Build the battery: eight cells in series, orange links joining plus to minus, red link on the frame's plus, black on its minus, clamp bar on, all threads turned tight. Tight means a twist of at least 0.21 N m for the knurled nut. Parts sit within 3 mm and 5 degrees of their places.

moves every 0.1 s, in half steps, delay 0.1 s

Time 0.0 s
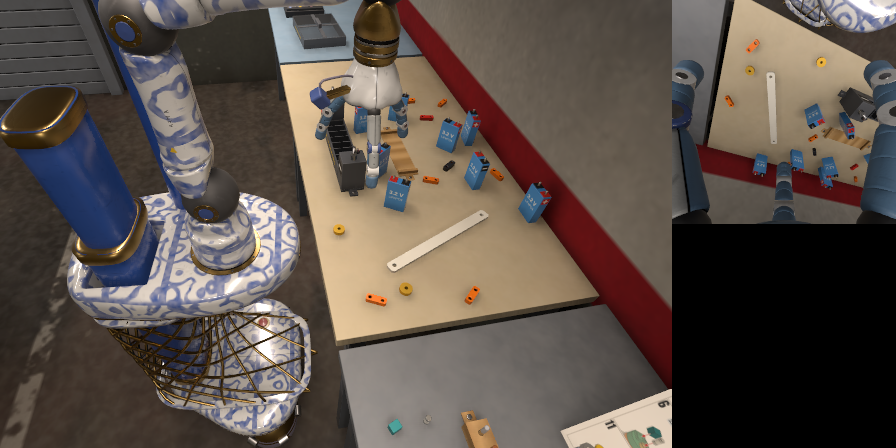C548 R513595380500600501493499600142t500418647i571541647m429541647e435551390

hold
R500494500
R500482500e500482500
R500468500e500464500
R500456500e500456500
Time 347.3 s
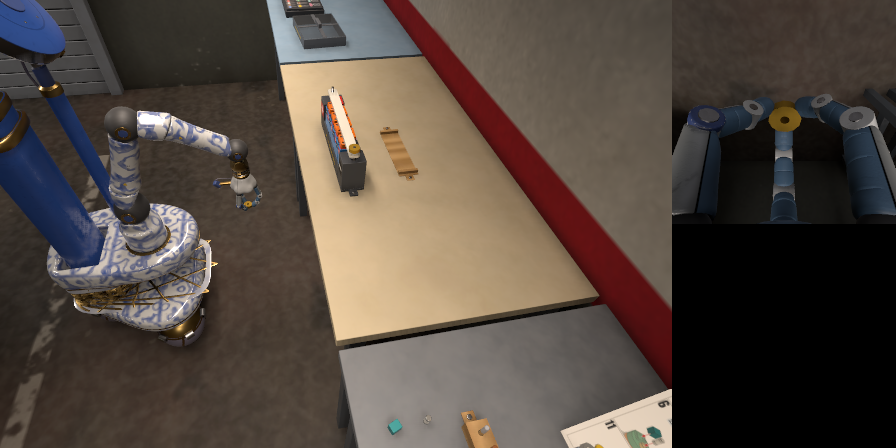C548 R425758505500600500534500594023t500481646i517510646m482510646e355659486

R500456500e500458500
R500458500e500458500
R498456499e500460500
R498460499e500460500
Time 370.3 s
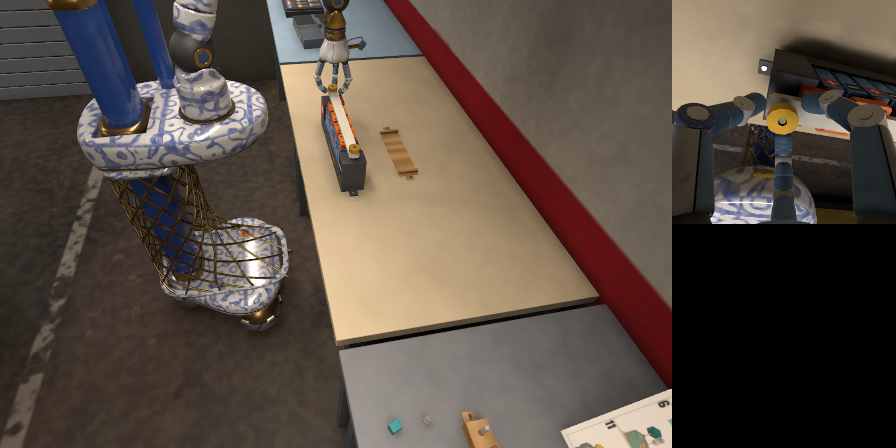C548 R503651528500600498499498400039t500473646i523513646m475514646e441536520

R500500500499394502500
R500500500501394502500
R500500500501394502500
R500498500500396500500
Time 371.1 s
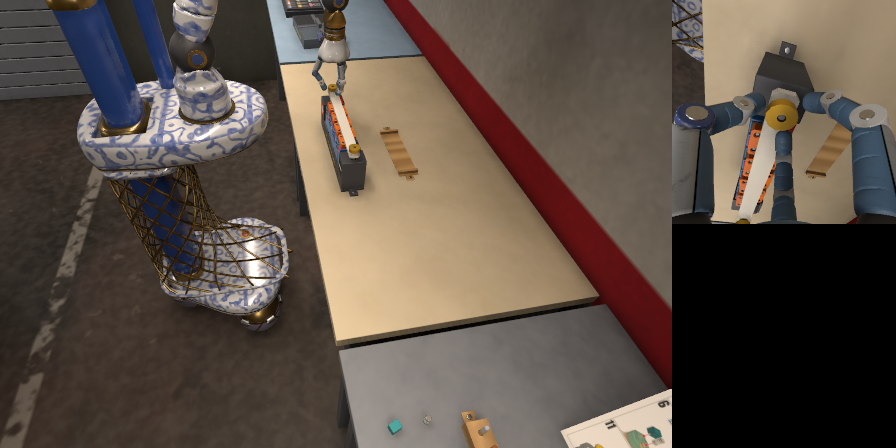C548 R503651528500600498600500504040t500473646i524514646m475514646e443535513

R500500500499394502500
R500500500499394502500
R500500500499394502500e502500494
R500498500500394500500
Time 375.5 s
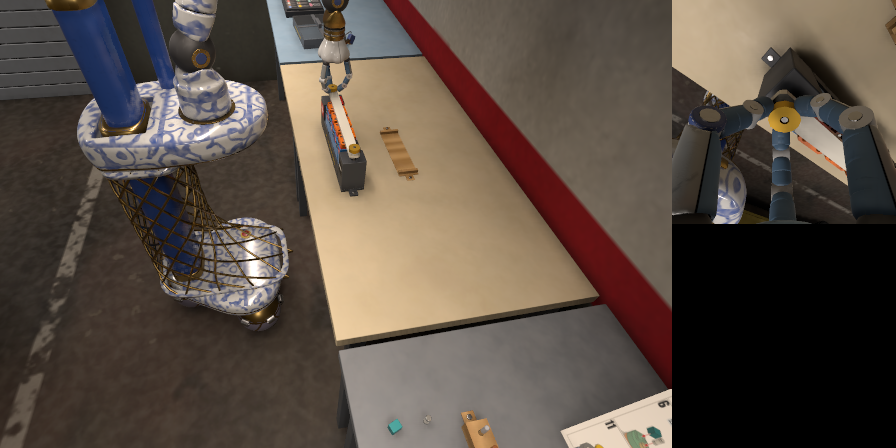C548 R502651528500600499532499405023t500481646i517509646m481507646e442536518

R505500497501606498500
R503500497499606498500t500509496i492495496m511496495
R503500497499606498500t500503499i497498499m504498499e491506529
R504500495499600498500t500499500i500501500m499500500
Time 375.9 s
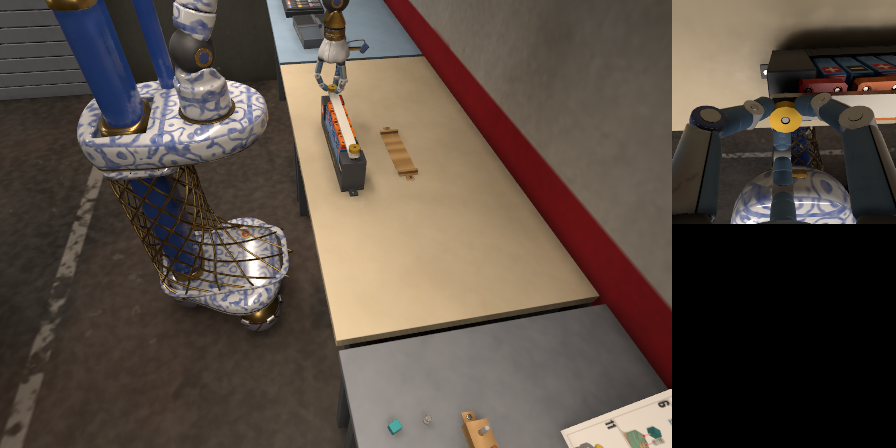C548 R502651528500600499454499411023t500481646i518509646m482508647e441536522

R501500496499560498500t500498500i501501500m499500500
R501502498500514500500t500498500i502501500m499500500
R502502501499458502500t500497500i503502500m499500499
R502502501499414502500t500494500i505503500m496502499
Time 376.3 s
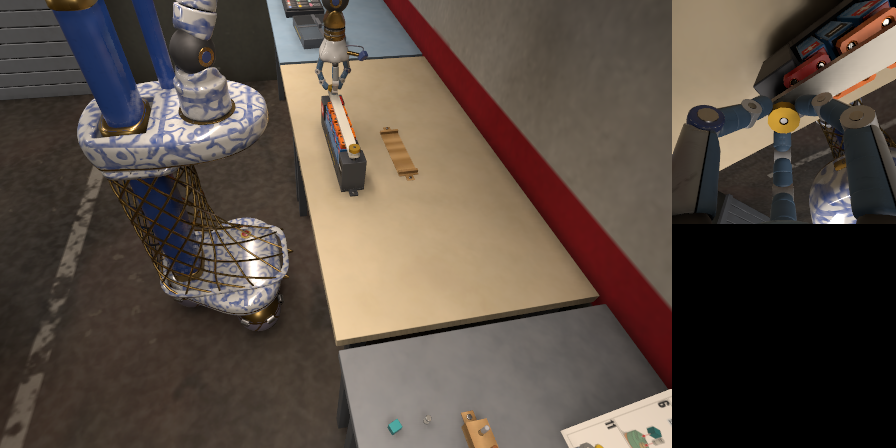C548 R503651528500600499419499441027t500479646i519510646m479510647e440537526

R501500498500396500500t500494500m496504499
R498498499500394500500i503503500m497504499
R500498500499394502500m499503500
R500500500499392502500i501501500m500501500
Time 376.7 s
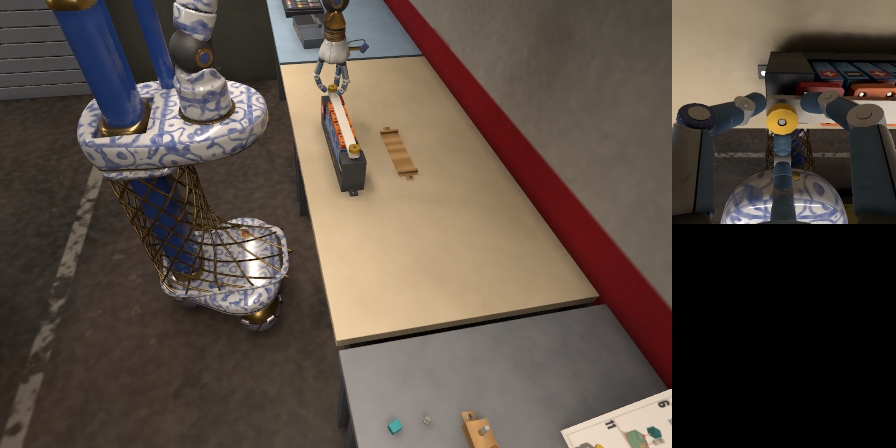C548 R503651528501600498478499402038t500473646i523513646m475513646e441536521

R500500500499394502500
R500498500499394502500
R500500500501394502500m501500500
R500500500501394502500
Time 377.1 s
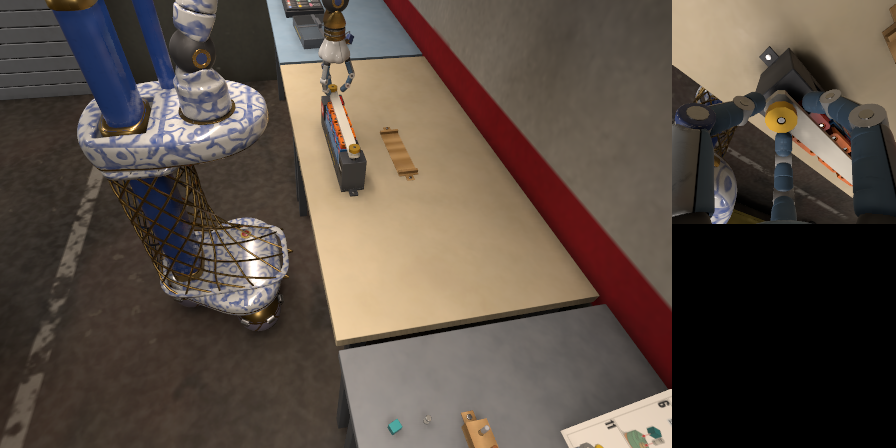C548 R503651528500600498556498417040t500472646i524514647m475514646e442536517

R500500500499394502500
R500498500499394502500
R500498500500396500500
R500500500500394500500
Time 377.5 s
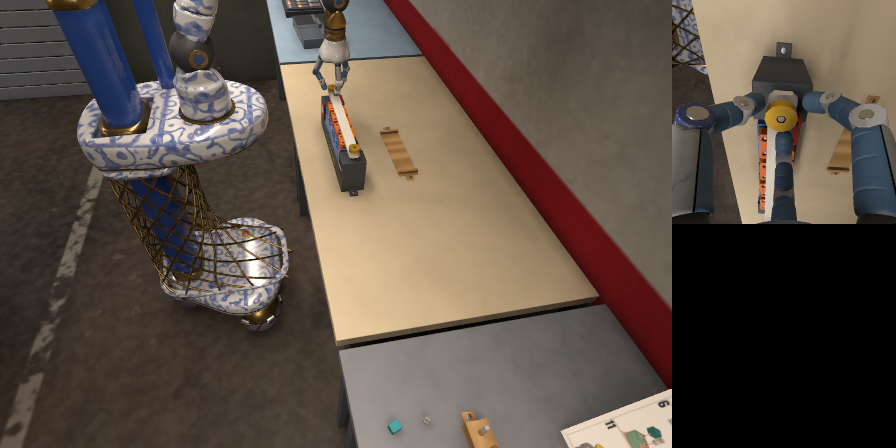C548 R503651528500600498599500484039t500472646i524514647m476514646e443535514

R500500500499394502500
R502500501499394502500
R500500500499394502500
R500498500499396502500
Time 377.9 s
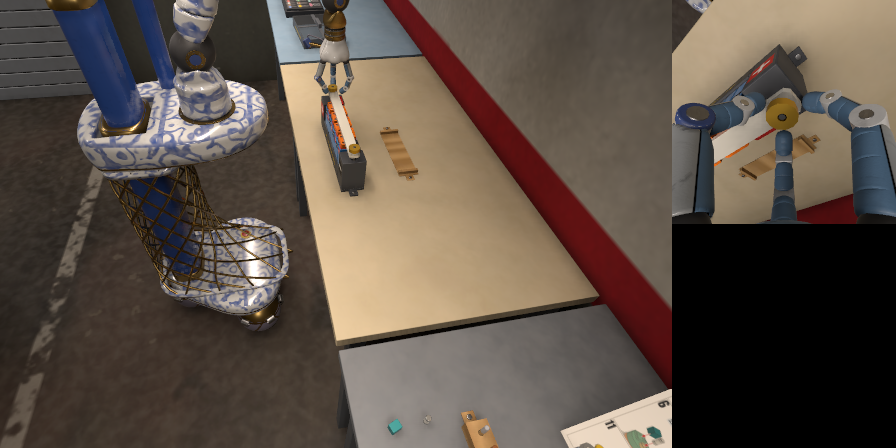C548 R503651528500600499579501561039t500472646i524514647m476514646e444535510

R500498500499394502500
R500500500500394500500
R500500500500396500500
R500498500499394502500
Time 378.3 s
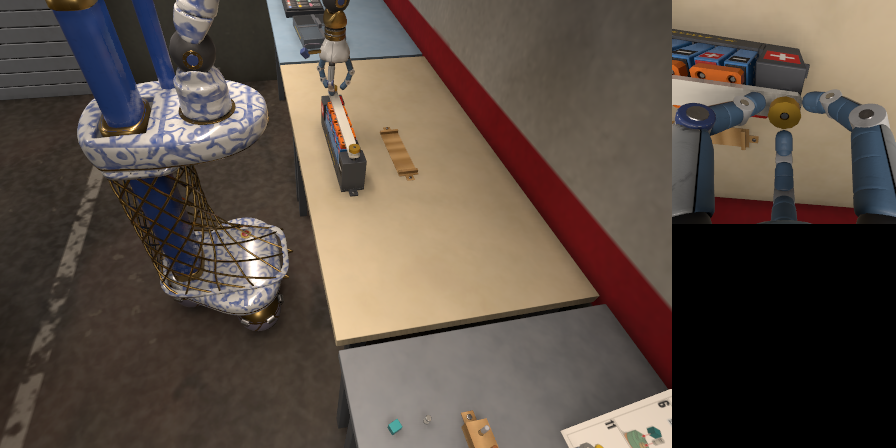C548 R503651528500600499510501599039t500472646i524514647m476514646e445535507

R500500500499392502500
R500500500500394500500
R498500499500396500500
R498500499500394500500t500502500i498499500m501499500
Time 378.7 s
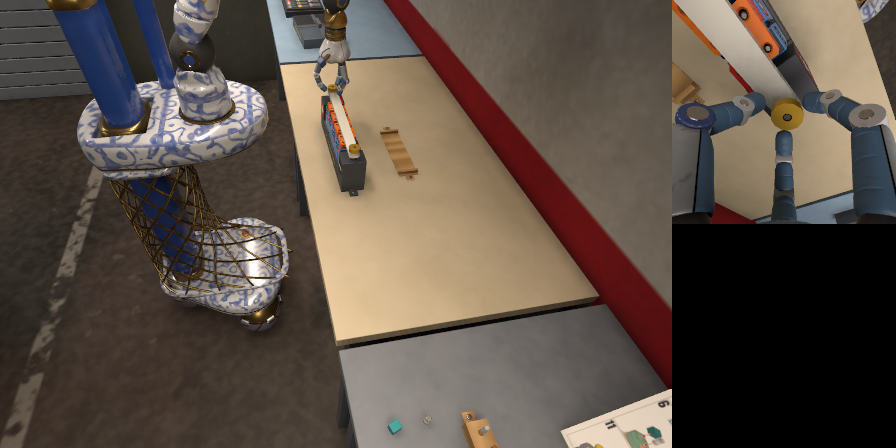C548 R503651528500600499434501575039t500472646i524514647m476514646e446536504

R500500500498394501500t500505500i496498500m503498500e503502490
R500498500498402501500i496498500
R499498502500440500500t500505500i496498500m503498500
R501500498t500505500i496497500m503498500
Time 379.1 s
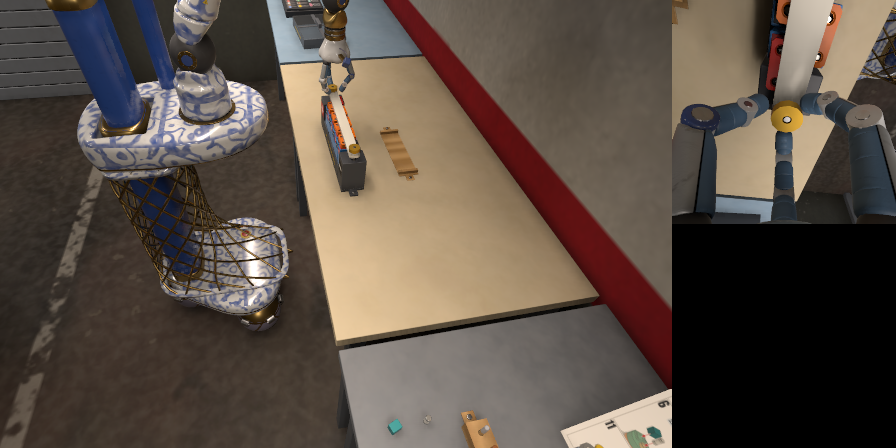C548 R503651528500600498400500507033t500476646i521512647m478513646e447536501

Rt500505500i496497500m503498500
R502500501500500500500t500505500i500499500m503498500
Rt500499500m504498500
R500500500500508500500t500502499i494497498m503498499
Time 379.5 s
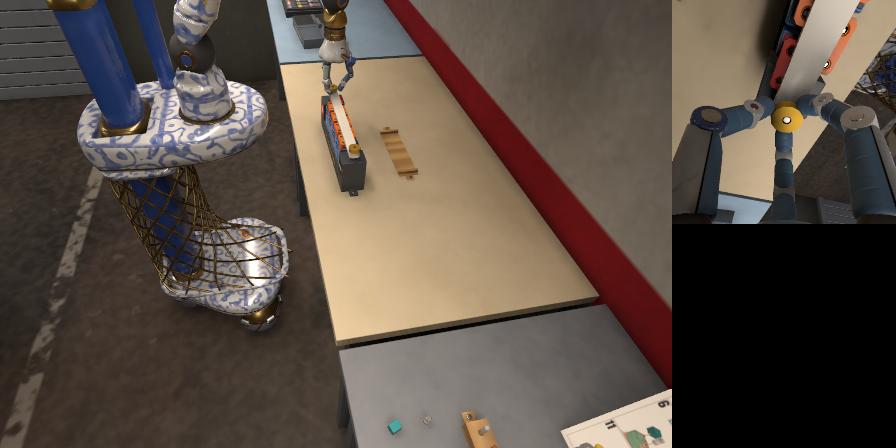C548 R503651528500600498400500498026t500481647i519511647m481511646e447536501

R500500500500546500500t500506497i488493495m507496496
R500500500501586498500i490495496
R500500500501602498500t500507497i490495495m508495496
R499500502502606499500t500507497i487495495m508494496
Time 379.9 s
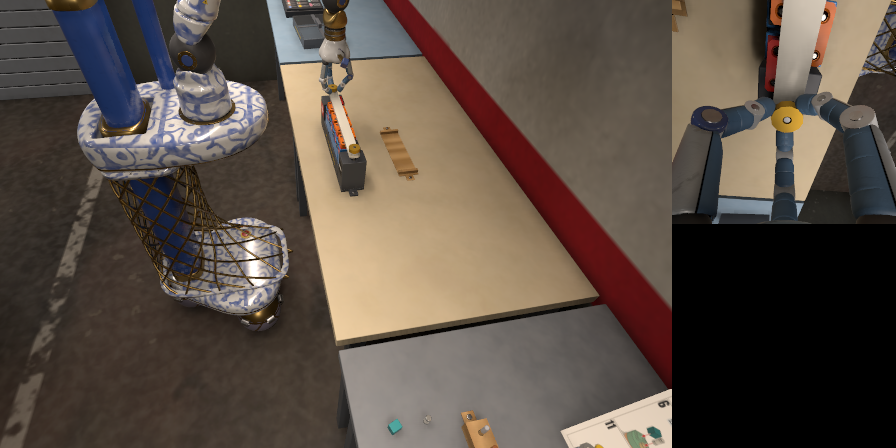C548 R503651528500600498405501530024t500482646i519509647m482511646e447536502

R501500502502606501500t500508496i486495494m509493495
R501498502500608500500t500510496i484496493m510492495
R501500502501608498500i483495493
R501500502501608498500i483496493
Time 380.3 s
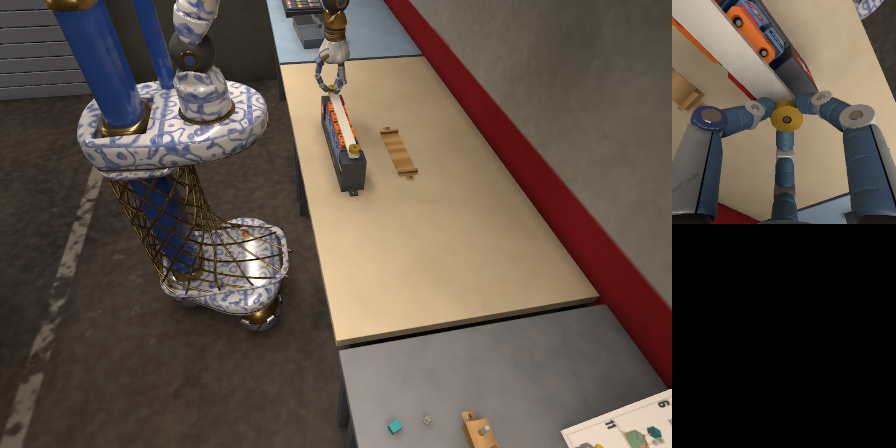C548 R503651527500600498457501590023t500482646i519508647m483511645e446536505

R503498503501606498500t500511495m509492495
R505500504501608498500
R505500504501608498500
R505500504501606498500
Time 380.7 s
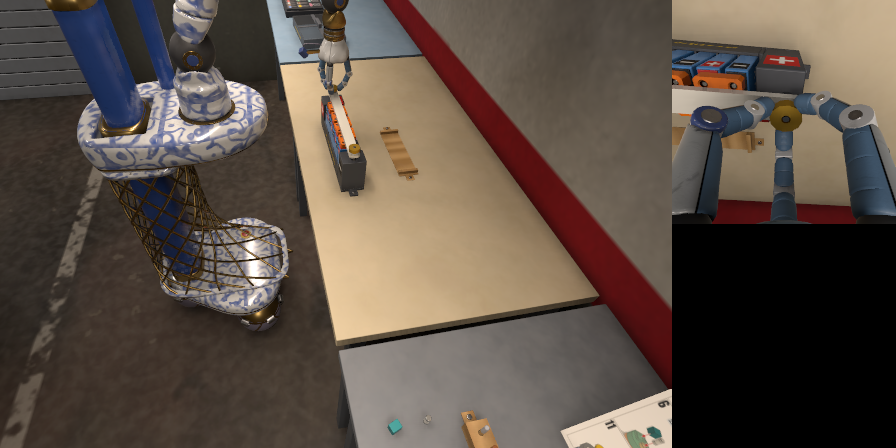C548 R502651527500600498536502593023t500482646i519508646m483510646e444535508

R506500502501608498500
R506500502501608496500i484498493
R506500502501608496500
R506498500501608498500
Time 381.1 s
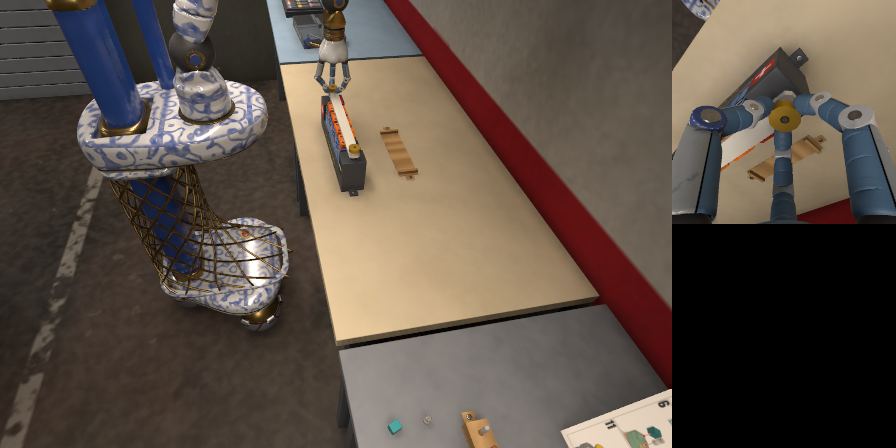C548 R502651528500600498592501539023t500481647i518508646m482509646e443535512

R506500500501608498500
R507500498501608496500
R507498498501608496500
R505500497501608498500i486498495m512495495
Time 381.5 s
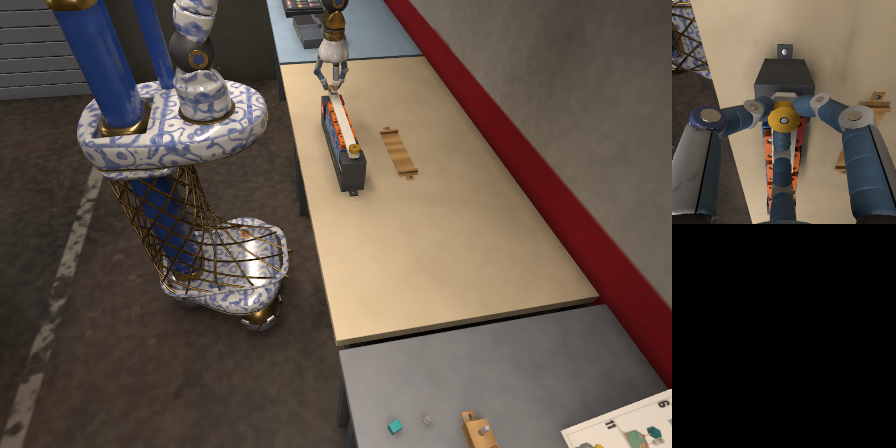C548 R502651528500600499591500459023t500481647i517509646m481508646e443536515

R505500497501606498500
R506500495499608498500
R504500495499608498500i488496494m513495494
R503500497501610498500
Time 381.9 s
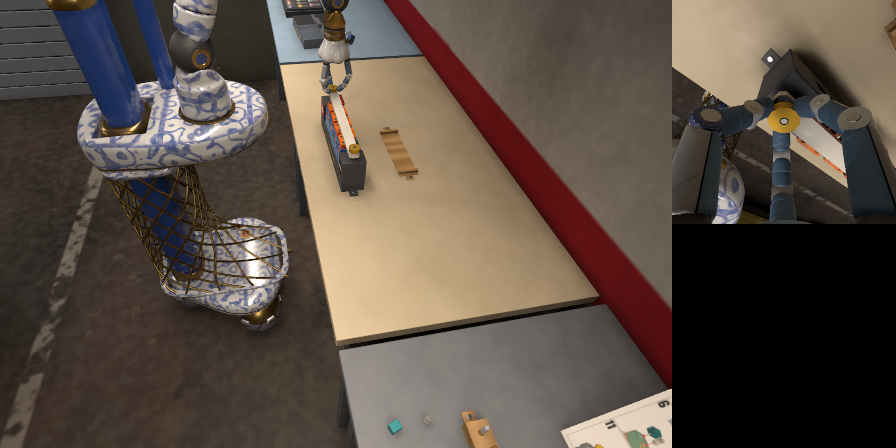C548 R502651528500600499533499406023t500481646i516509646m480508646e442536518

R501500496501608498500e494504525
R501500496499608498500t500509496i491497496m511496495
R501500496499606498500t500503499i497499499m504498499
R501500496501600498500t500499500i501500500m500499500
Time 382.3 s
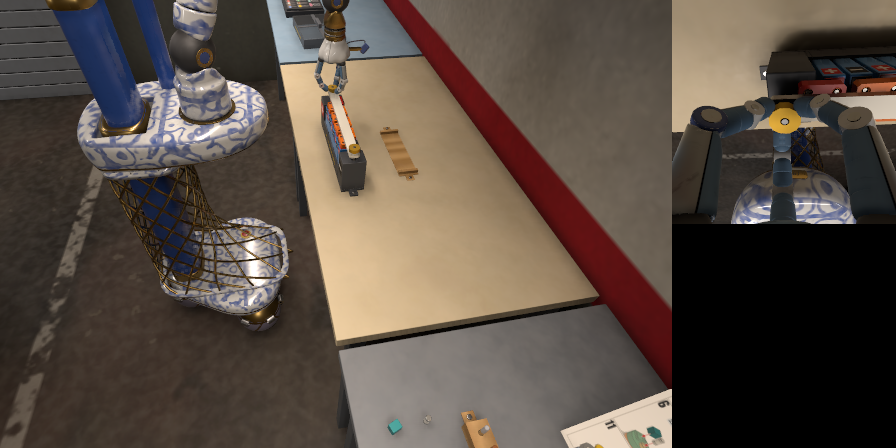C548 R503651528500600499453499412023t500482646i516509646m480509646e440537523

R501500496500562500500t500498500i501501500m499500500
R501502498500514500500t500498500i501501500m498500500
R500502500500458500500t500497500i502502500
R500500500499414502500t500494500i505503500m496502500
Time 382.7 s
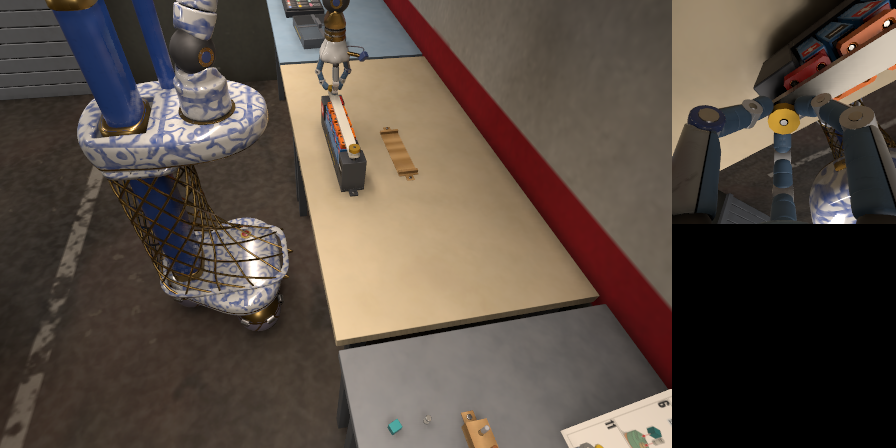C548 R503651528500600499419500441027t500480646i518510646m478511647e440537526

R500500500499396502500t500494500i507504500m496504500
R500500500500392500500t500495500m498503500
R500500500500394500500m500502500
R500498500499396502500m501501500
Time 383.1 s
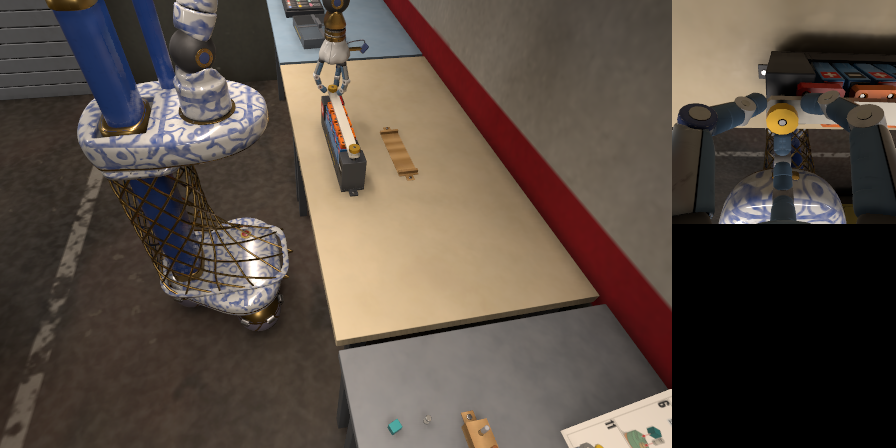C548 R503652528500600499479499402039t500473646i523513646m475513647e441536521

R500498500499394502500
R500500500499392502500
R500500500499392502500
R500500500499394502500
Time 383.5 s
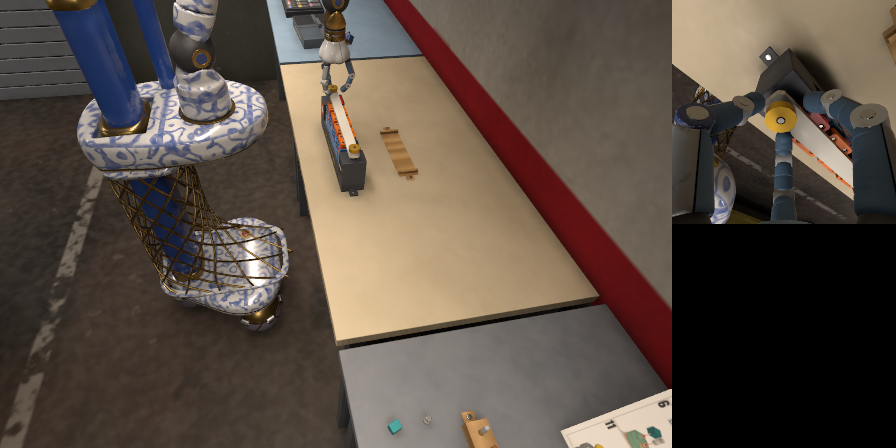C548 R503651528500600498557498418040t500472646i525514646m475514647e442536517

R500500500499394502500
R500498500501394502500
R500498500501394502500
R500500500500394500500
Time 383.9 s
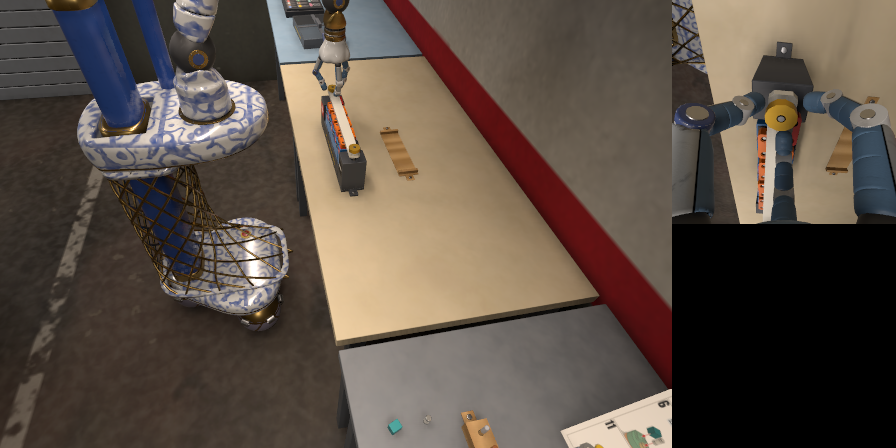C548 R503651528500600498599500486040t500472646i525514646m475514647e443536514

R500500500500394500500
R500500500499394502500
R502500501499394502500
R502498501499394502500
